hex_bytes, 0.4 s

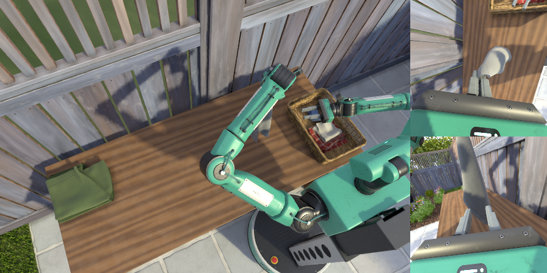R 498 1217 707, -99 10 -10, -10 1 100, 31. L 261 975 671, -1 93 37, 30 36 -89, 3. Base. Camera 2326, 1 90 43, 100 -1 0

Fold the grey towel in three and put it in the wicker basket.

800800800800800800B77800800800800800800FE0800800800
